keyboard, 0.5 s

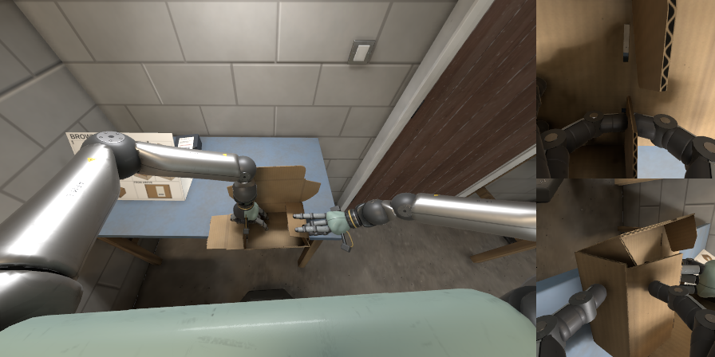R 147 634 252, -79 62 -1, -61 -79 -6, 40, tips 0 -28 145, 23 102 130, 0 30 146, -23 101 130. L -87 688 309, -6 100 -2, -100 -6 -1, 0, tips 0 11 129, 23 -80 144, 0 -5 130, -23 -84 142. Base. Head -3 52. Camera 707, 0 79 62, 100 0 0

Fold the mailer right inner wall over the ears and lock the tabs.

R> a3 f6 s2 i1 q8 l10 x20 thumb 0 -2 0 index 0 1 -1 middle 0 -2 0
